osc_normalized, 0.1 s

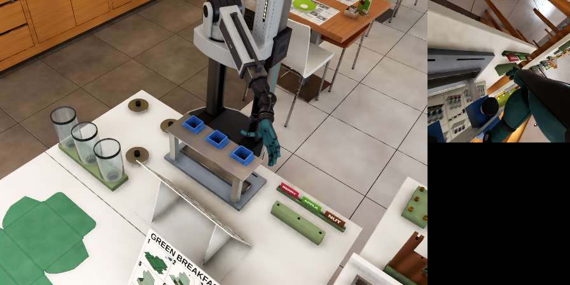R 484 526 923, 100 1 0, -1 86 -51, 93, tips 14 -37 106, 21 130 99, 4 131 104, -12 131 101, -32 121 80. Base. Camera 1425 1010 2067, -55 -40 -73, -64 77 6

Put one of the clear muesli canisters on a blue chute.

[0.000, -0.002, 0.036, 0.017, 0.026, -0.028, -1.00, 0.001, 0.016, 0.015, 0.000, -0.017, 0.024, -0.002, -0.017, 0.020, 0.001, -0.023, 0.018, 0.002, -0.014, 0.023, 0.000, 0.000, 0.000]
